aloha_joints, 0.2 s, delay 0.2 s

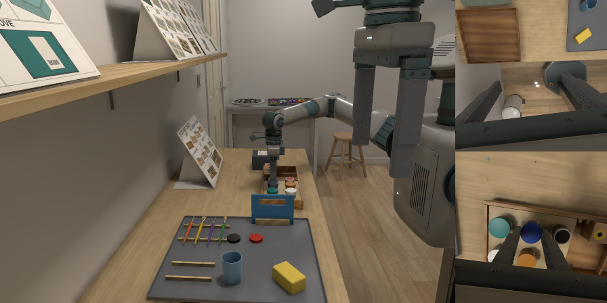R joints 120 81 -121 121 -87 86 45, 446 -473 73, 0 0 -100, -11 -99 0, 44. L joints 164 55 -122 100 134 -115 42, 395 395 477, 0 0 -100, 0 -100 0, 128. Torso joints 605. Base. Camera 594 861 627, 3 -95 -30, -100 -2 -4
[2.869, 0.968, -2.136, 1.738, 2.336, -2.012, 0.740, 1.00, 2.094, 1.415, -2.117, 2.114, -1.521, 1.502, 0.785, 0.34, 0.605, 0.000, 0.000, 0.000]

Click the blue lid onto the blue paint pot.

[2.868, 0.966, -2.137, 1.736, 2.336, -2.011, 0.739, 1.00, 2.082, 1.418, -2.120, 2.117, -1.534, 1.486, 0.785, 0.26, 0.605, 0.000, 0.000, 0.000]
